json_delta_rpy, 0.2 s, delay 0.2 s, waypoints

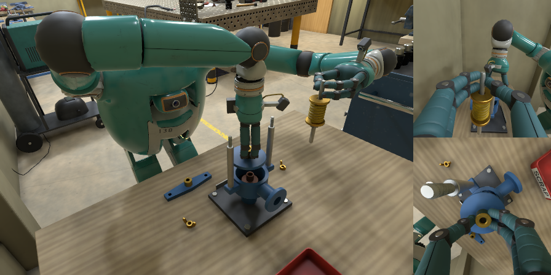R 469 20 171, 1 0 -100, 82 -57 0, 18, tips 0 -18 145, 12 18 146, -12 16 147. L 532 186 297, -1 -100 -1, -100 1 1, 5, tips 0 12 145, 12 -10 146, -12 -10 147. Base. Camera 822 -314 536, -70 44 -56, 57 82 -6

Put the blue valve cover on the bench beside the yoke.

{"right": {"position": {"x": -93.9, "y": 10.1, "z": 5.8}, "rotation": {"roll": 0.3, "pitch": 0.3, "yaw": -0.1}, "grip": 0.03, "thumb": {"thumb_x": 0.0, "thumb_y": 19.3, "thumb_z": -8.3}, "index": {"index_x": 0.0, "index_y": -14.3, "index_z": -5.3}, "middle": {"middle_x": 0.0, "middle_y": -14.2, "middle_z": -5.4}}, "left": {"position": {"x": -0.8, "y": -0.1, "z": 1.0}, "rotation": {"roll": 0.0, "pitch": -0.1, "yaw": 0.1}, "grip": 0.00, "thumb": {"thumb_x": 0.0, "thumb_y": -10.5, "thumb_z": -4.7}, "index": {"index_x": 0.0, "index_y": 8.0, "index_z": -3.1}, "middle": {"middle_x": 0.0, "middle_y": 8.8, "middle_z": -3.5}}, "base": {"forward": -0.4, "left": 0.3, "turn_left": 0.0}}
